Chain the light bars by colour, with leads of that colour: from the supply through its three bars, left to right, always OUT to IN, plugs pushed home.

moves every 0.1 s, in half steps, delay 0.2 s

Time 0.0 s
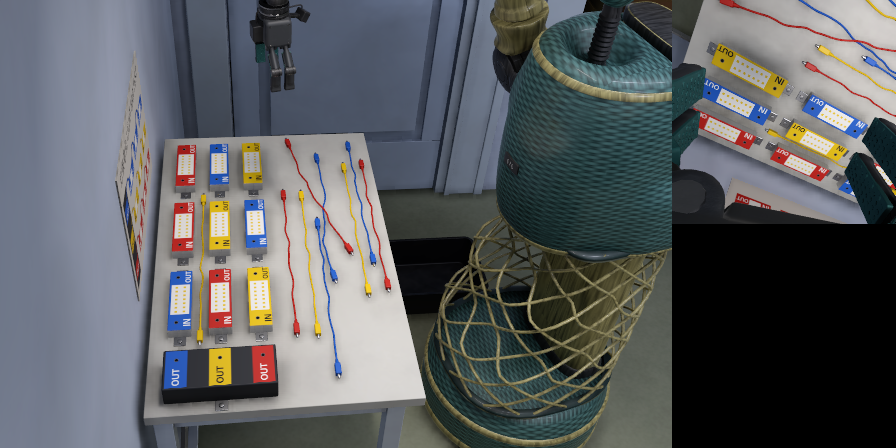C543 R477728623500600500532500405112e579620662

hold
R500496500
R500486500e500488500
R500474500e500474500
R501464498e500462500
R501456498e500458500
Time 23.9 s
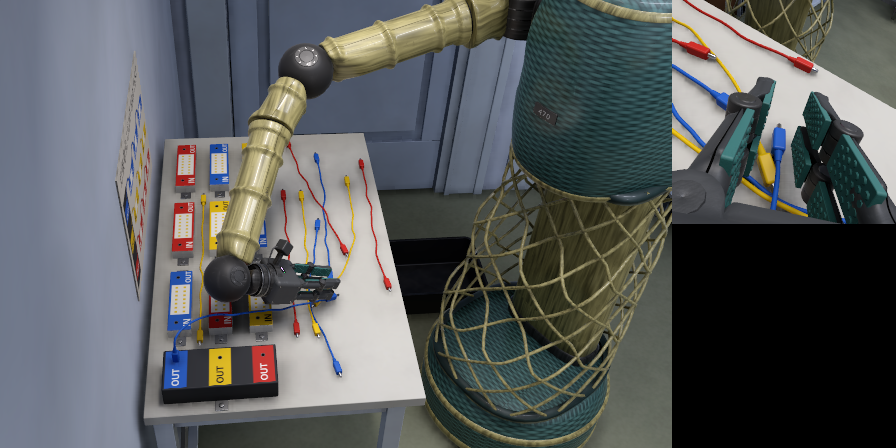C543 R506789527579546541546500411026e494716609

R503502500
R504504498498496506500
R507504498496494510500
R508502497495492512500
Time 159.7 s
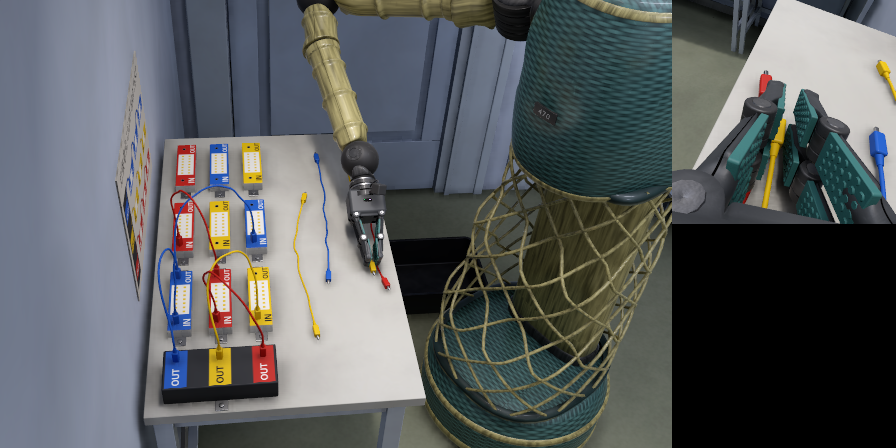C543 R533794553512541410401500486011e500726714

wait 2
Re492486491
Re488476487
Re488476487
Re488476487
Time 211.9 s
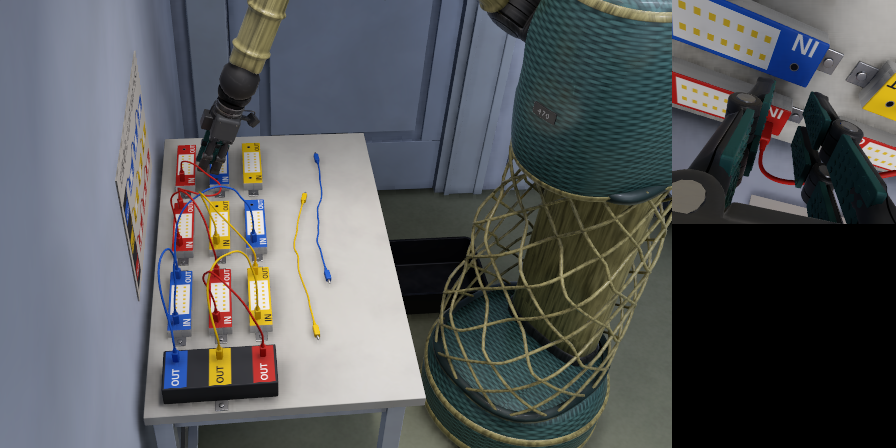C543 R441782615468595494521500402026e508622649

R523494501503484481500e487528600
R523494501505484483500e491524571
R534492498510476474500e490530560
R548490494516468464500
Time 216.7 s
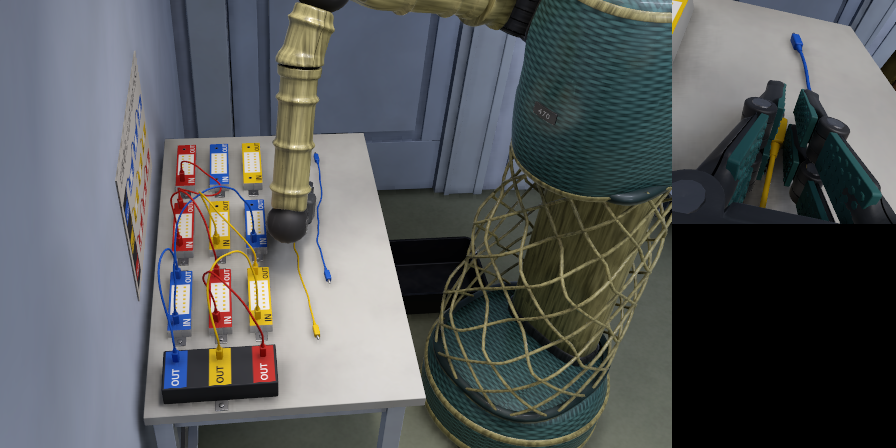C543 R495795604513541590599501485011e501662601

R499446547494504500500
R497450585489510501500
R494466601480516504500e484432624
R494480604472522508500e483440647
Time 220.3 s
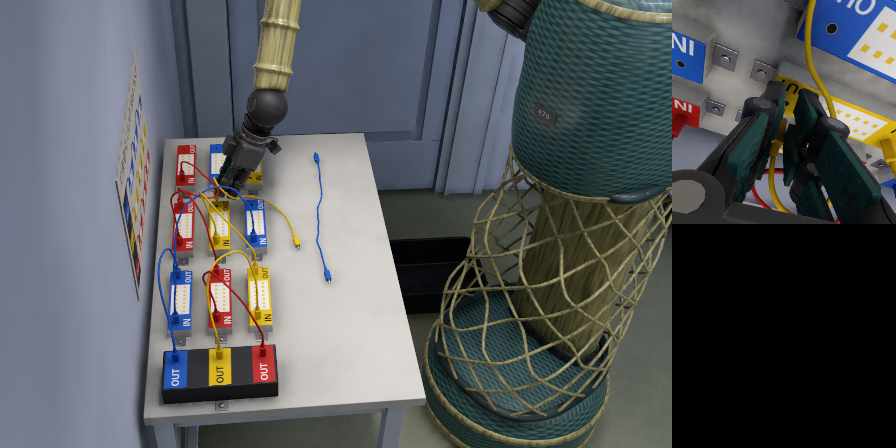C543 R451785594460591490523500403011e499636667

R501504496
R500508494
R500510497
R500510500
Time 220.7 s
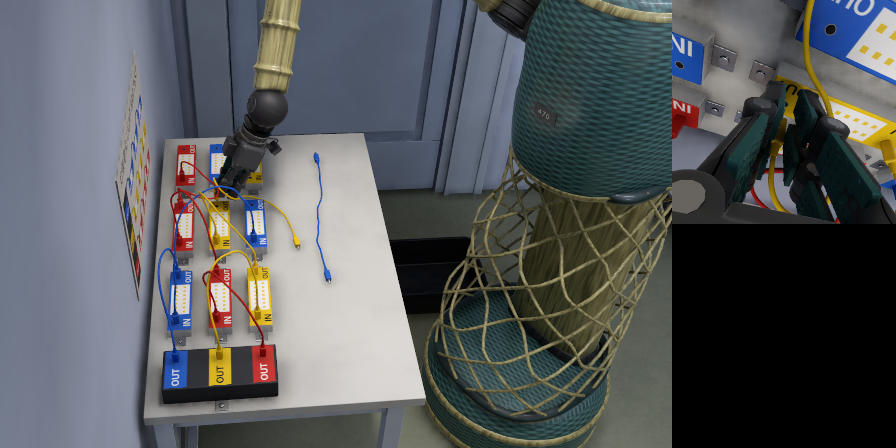C543 R451785594460591490523500403011e499637667

R502510501499500502500
R503510500
R501510498
R500510500
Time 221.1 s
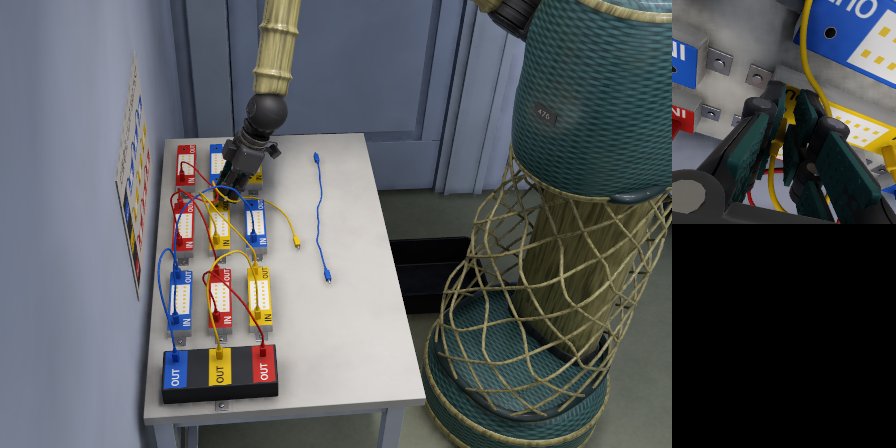C543 R451788594459591490523499403011e498639667

R502512501
R503516500
R503518500
R503520500
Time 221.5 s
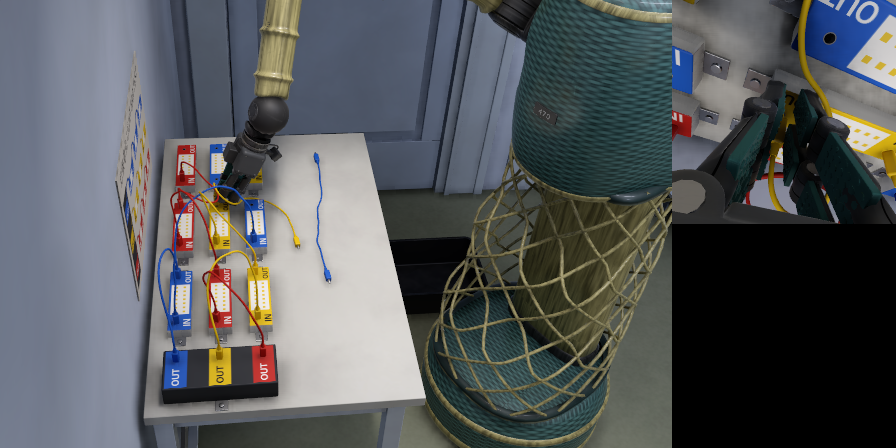C543 R451789594458590490523500403011e497641667

R503522500502500494500
R502522501
R504524501501500493500
R503528503
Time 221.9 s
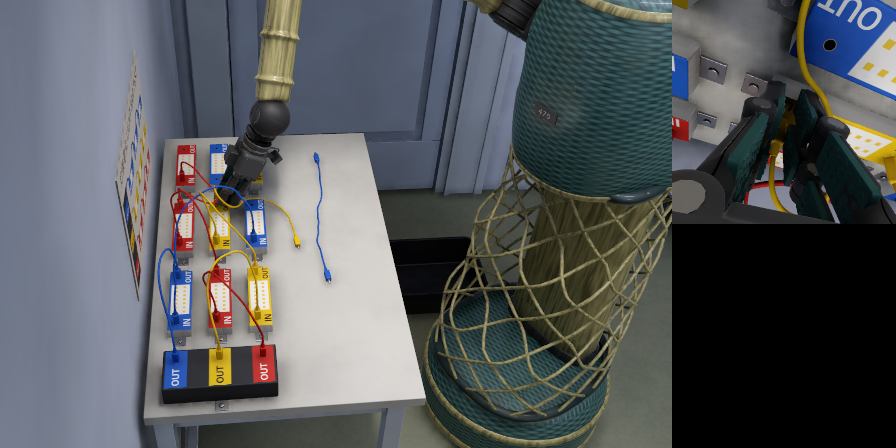C543 R451791593458590491522500403011e496642666

R503532503
R503536503
R503538503
R498502499500500500500
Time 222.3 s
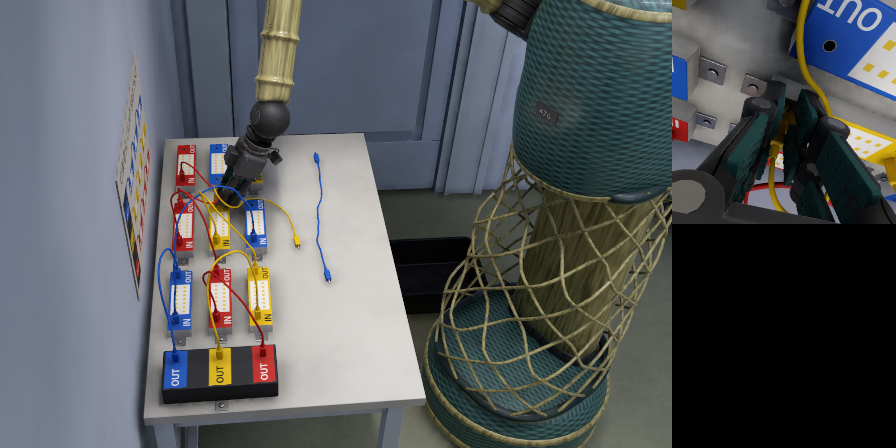C543 R451791593457590490522500403011e496643667

hold
hold
hold
hold
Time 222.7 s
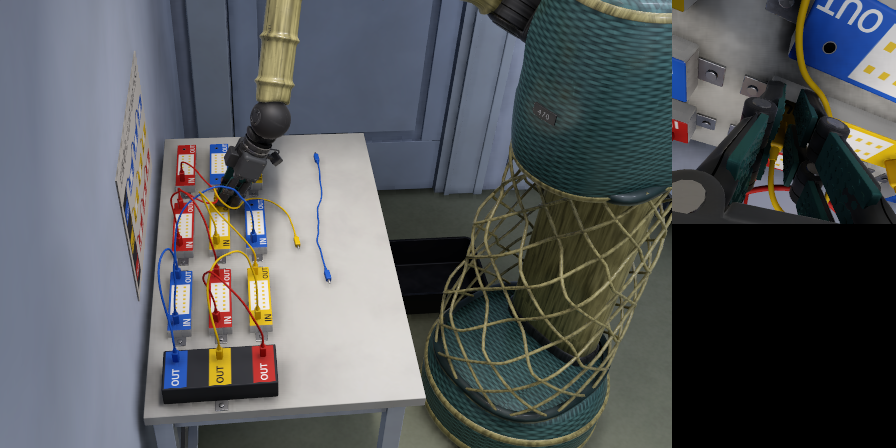C543 R451792593457590490522500403011e496643667

hold
R498504499
R498506499
hold
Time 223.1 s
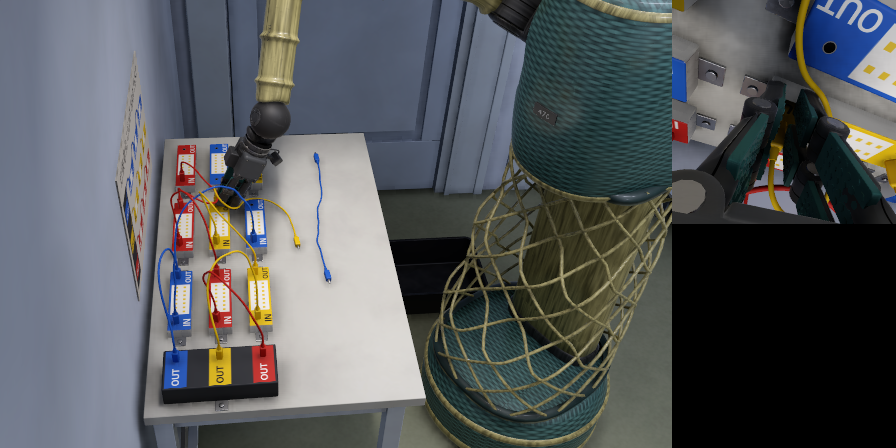C543 R451792593457590490522500403011e496643667

hold
R498500499
hold
hold
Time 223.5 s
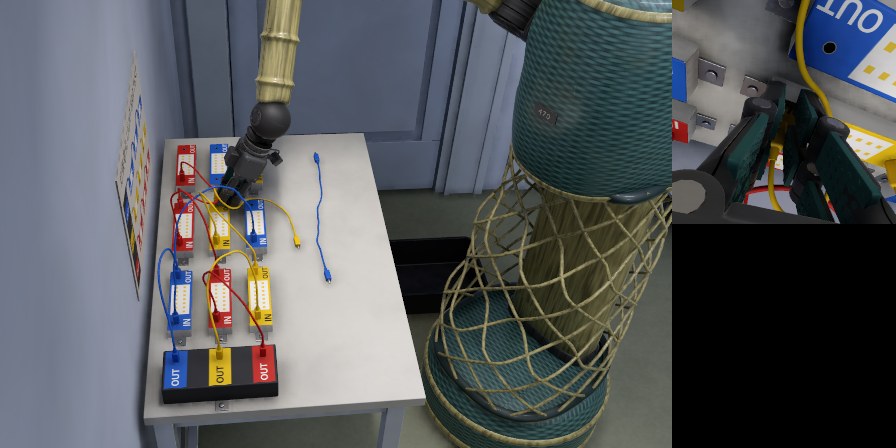C543 R451792593457590490522500403011e496643667

hold
R501500498
hold
hold
hold
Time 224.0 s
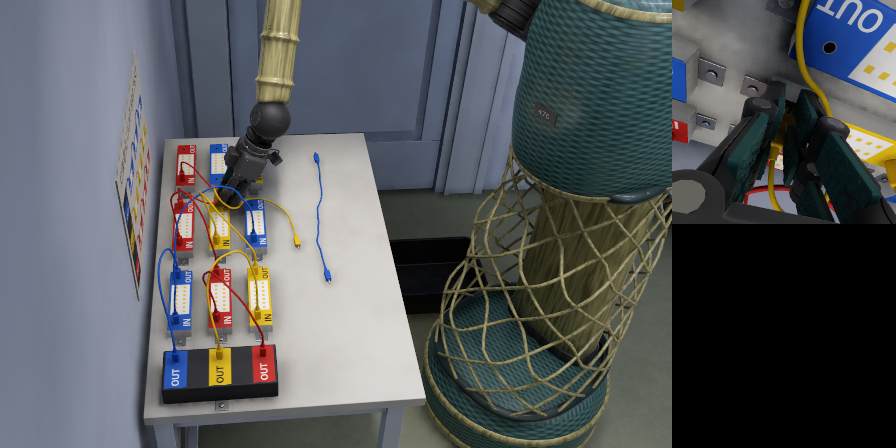C543 R451792593457590490522500403011e496643667

R500500500500500500515
hold
hold
R500500500
R503496500
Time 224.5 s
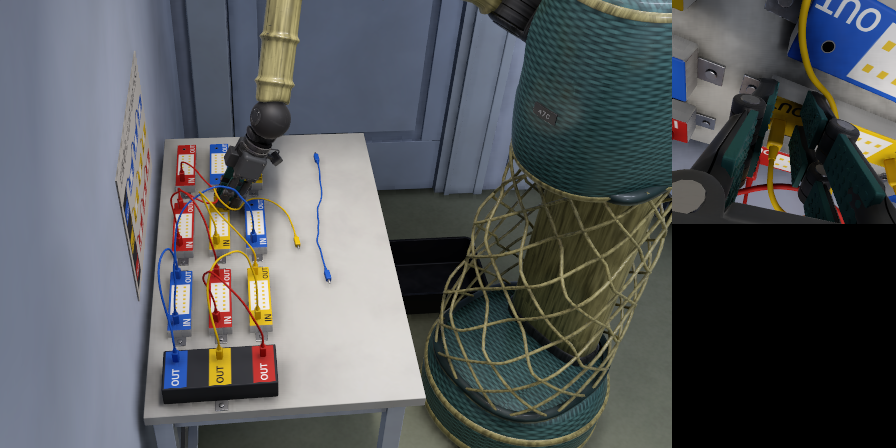C543 R451791593457590490522500403026e496643667

R509484502
R521466503500502497500
R543442503501506493500
R558432503502514486500e536436508
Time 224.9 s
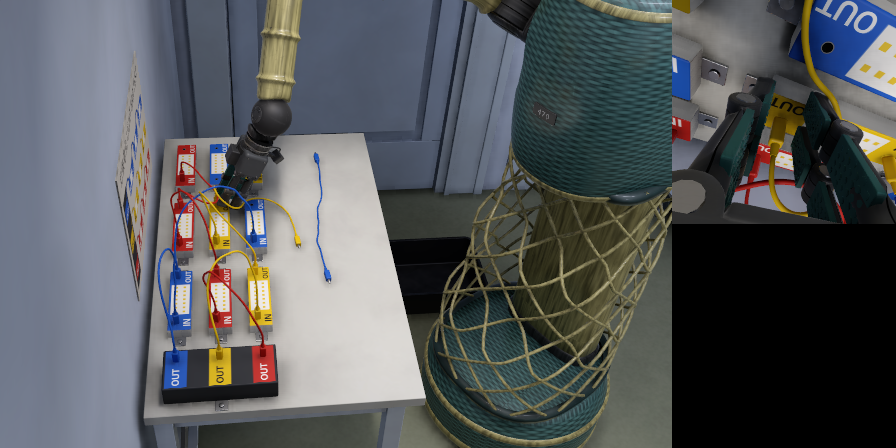C543 R453788594458590490522500402026e498640669

R555446501504524474500e520470526
R545466497505532467500e504502532
R540480497502536459500e500508521
R539484495499538456500
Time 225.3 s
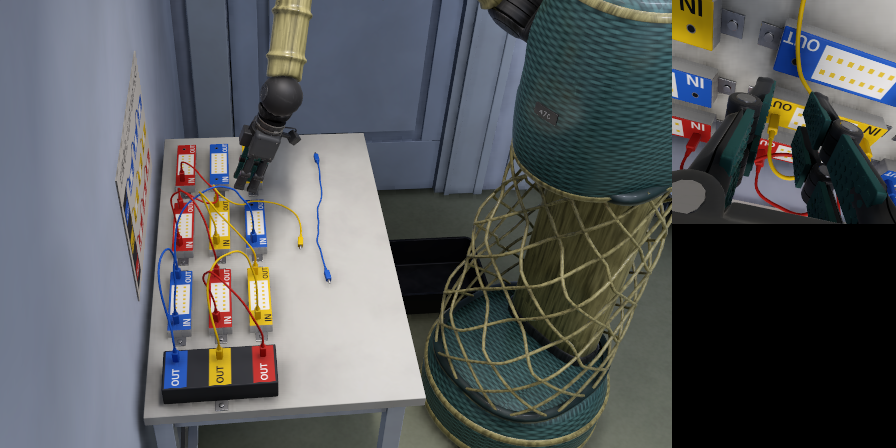C543 R465776594472596498505499400026e502632674

R543484493496540456500
R545488494492540458500
R541494496489542458500
R537498495486542458500e486560568
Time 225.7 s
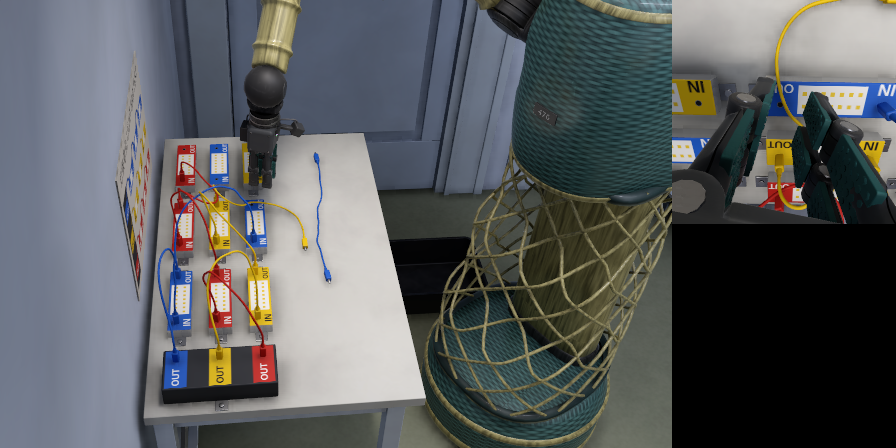C543 R474773593503600498476499403026e501637681

R535498488482540460500
R537502485479540460500
R533506481475540462500
R525510477472540465500
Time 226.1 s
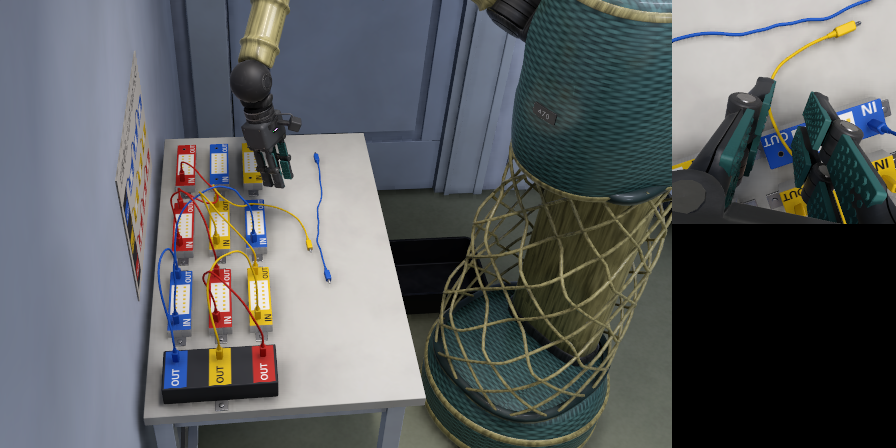C543 R482773591529594482448500415026e499649694

R519512472471542467500e499584568
R518514470468542470500e503590569
R515518468466540473500e508592570
R512518468463540476500e512596569
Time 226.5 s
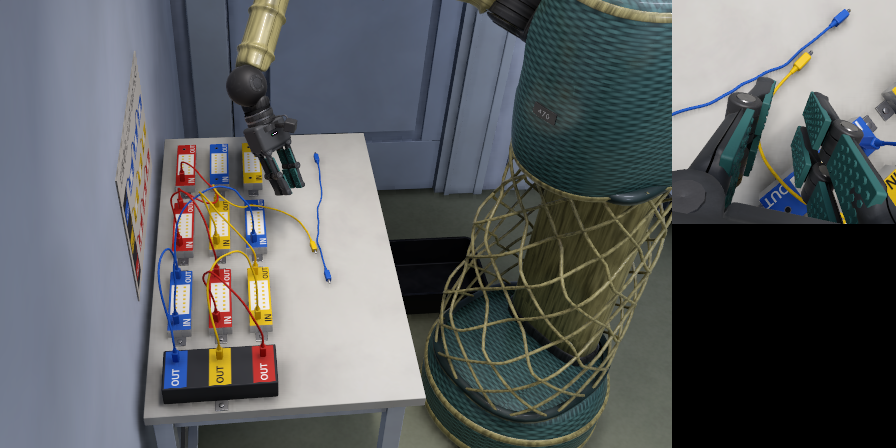C543 R487775585541578453425500434026e498666708

R508520470463542478500e516594564
R509522471460542481500e516586554
R511524475467534487500e514574542
R508526478475526492500e510568528
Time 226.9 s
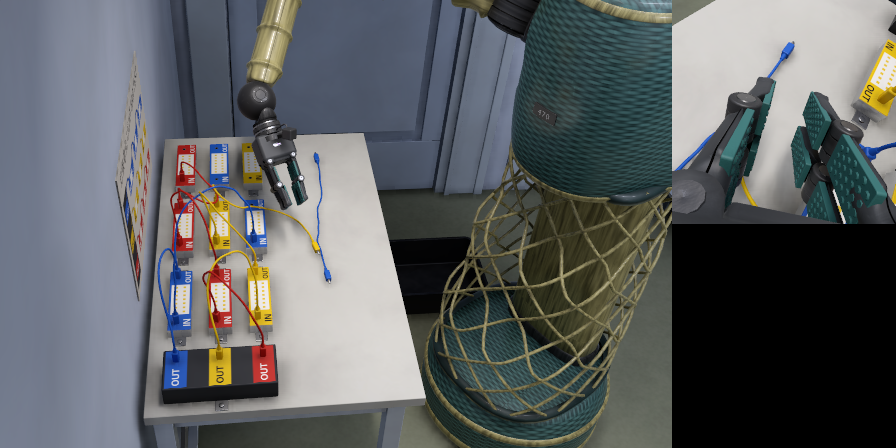C543 R489779578534555424409500459026e500684720

R508526478478522494500e508566521
R509526481483518495500e505558515
R505532488489512498500e502546501
R504536493e497532495
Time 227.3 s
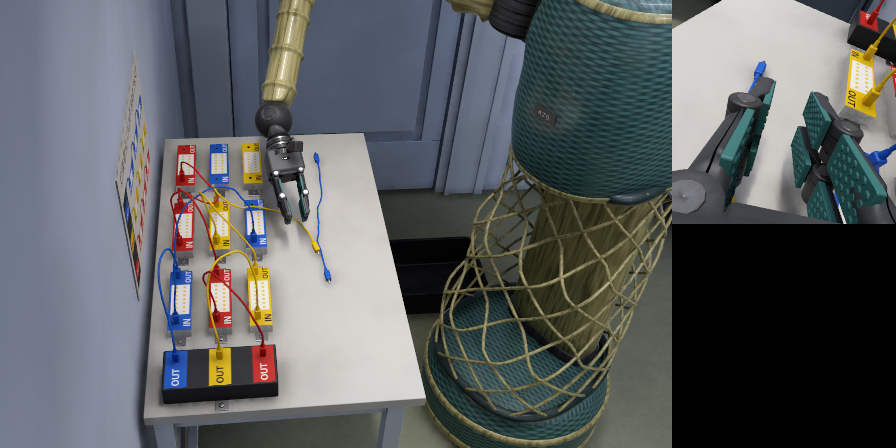C543 R491785573524540412403500474026e502697723

R502522494e497516495
Re500506500
R503500500
hold
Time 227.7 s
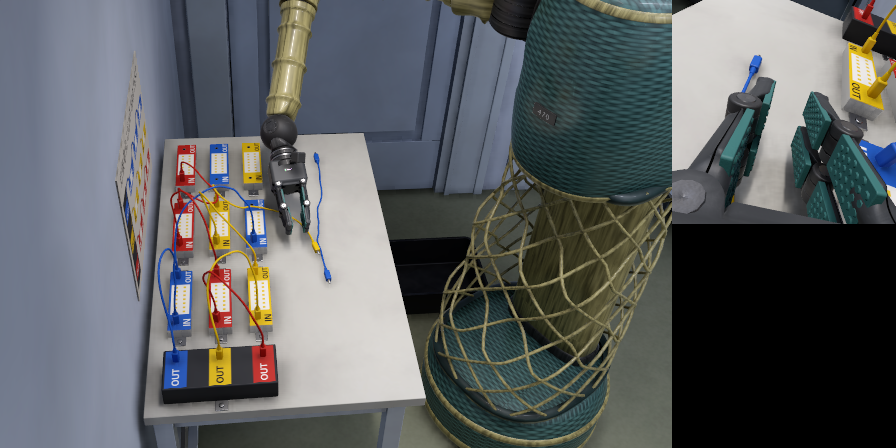C543 R492789572522538410403500477026e501701722

R504500498500498500500
R511498494503496500500
R522498490503490500500
R537498482504484501500
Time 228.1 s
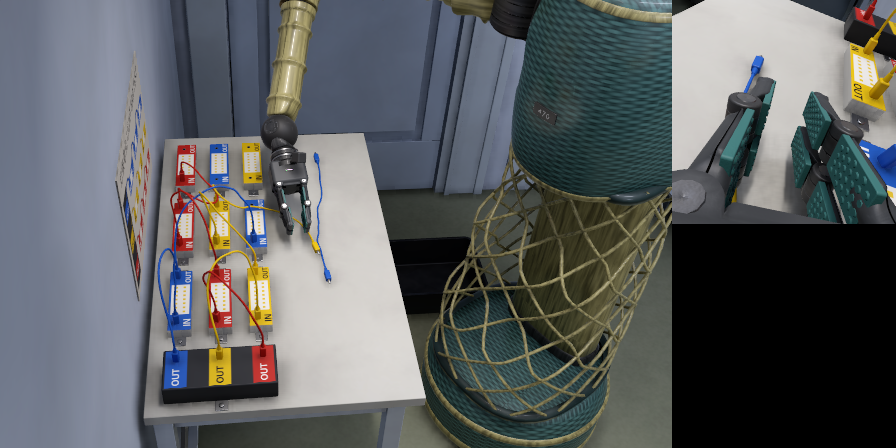C543 R493789572523539411403500475026e501700722

R543500479504482501500
R536498483502488501500
R524500491
R511500496
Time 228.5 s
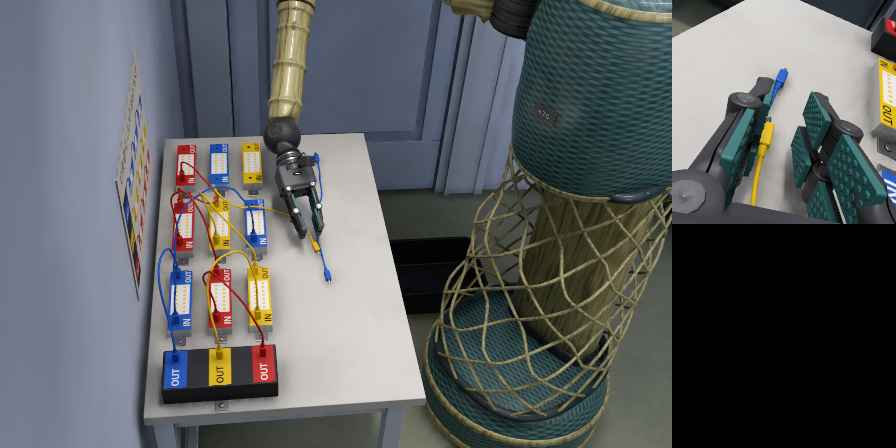C543 R501789568532541414406500465026e497697716

hold
R501500498
hold
hold
